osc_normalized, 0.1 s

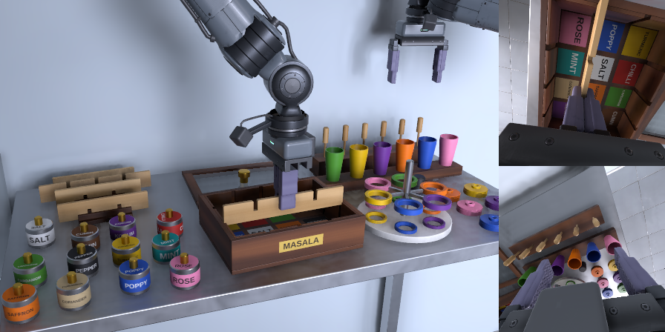R 377 -5 217, 0 0 -100, 0 -100 0, 94. L 30 338 84, 0 -1 -100, 96 28 0, 5. Base. Camera -786 469 479, 92 -8 -37, -8 -100 0

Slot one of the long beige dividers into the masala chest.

[0.000, 0.000, 0.000, 0.000, 0.000, 0.000, -1.00, 0.000, -0.001, -0.045, 0.000, 0.000, 0.000, 1.00, 0.000, 0.000, 0.000]
